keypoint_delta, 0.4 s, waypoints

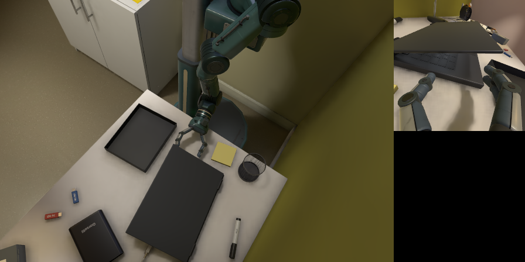R 23 925 376, -39 23 -89, -89 -35 30, 78, tips 0 -47 122, 10 46 124, -10 46 123. Camera 976, 5 90 44, 100 -6 0

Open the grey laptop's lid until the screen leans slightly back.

R513497478520504489468508519t500470491i500530491m500530491
